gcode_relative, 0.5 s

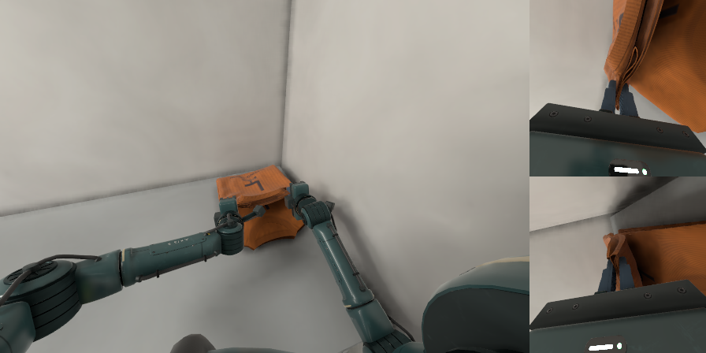R 594 -282 118, 92 -10 -39, -39 1 -92, 8. L 594 -66 117, 91 -13 -39, -39 0 -92, 9. Base. Head -18 36. Camera 112 -27 578, 77 -25 -59, -31 -95 0

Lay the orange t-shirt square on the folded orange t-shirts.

T1 G91 G1 X-18.7 Y-0.4 Z-17.2 A-0.4 B1.2 C0.2 S6.0
T2 G91 G1 X-18.9 Y-1.3 Z-17.7 A0.0 B1.5 C0.5 S5.3
